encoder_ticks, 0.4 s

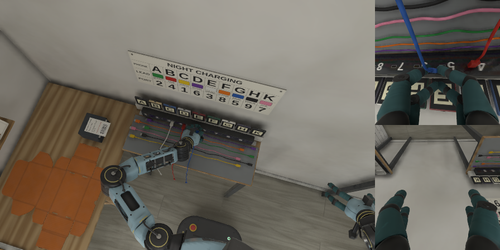R joints 26 76 22 132 -92 109 128, 390 -350 1229, 57 0 -82, 0 100 0, 112, tips 19 -66 131, 19 66 131, -19 66 131, -19 -66 131. L joints 73 62 -99 108 26 -40 -18, 581 237 921, 73 -13 -67, 14 99 -3, 9, tips 19 6 127, 19 -19 132, -19 -3 130, -19 6 130. Torso joints 742. Base. Camera 150 156 2227, 32 9 -94, 27 -96 0
2343,2911,2304,3553,1004,3288,3507,112,19,-66,131,19,66,131,-19,66,131,-19,-66,131,2878,2753,921,3281,2349,1592,1841,9,19,6,127,19,-19,132,-19,-3,130,-19,6,130,742,0,0,2048

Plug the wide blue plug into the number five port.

2343,2912,2303,3553,1004,3288,3507,112,19,-66,131,19,66,131,-19,66,131,-19,-66,131,2737,2787,984,3285,2026,1658,2052,0,19,-14,115,17,19,111,-19,28,106,-19,-25,107,742,0,0,2048
